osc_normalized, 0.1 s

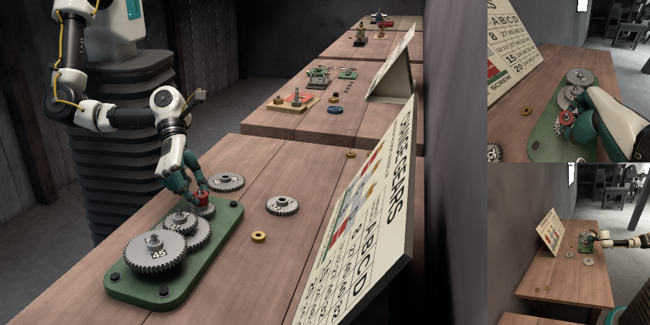R 445 -544 933, 55 -9 -83, -17 -99 0, 14, tips 15 27 124, 15 67 125, 7 45 63, -10 42 56, -22 42 51. Base. Camera 710 -1219 1354, -21 87 -44, 97 22 -3

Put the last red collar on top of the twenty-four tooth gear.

[0.000, 0.000, 0.000, 0.000, 0.000, 0.000, 1.00, 0.000, 0.000, 0.000, 0.000, 0.000, 0.000, 0.000, 0.000, 0.000, 0.000, 0.000, 0.000, 0.000, 0.000, 0.000, 0.000, 0.000, 0.000]
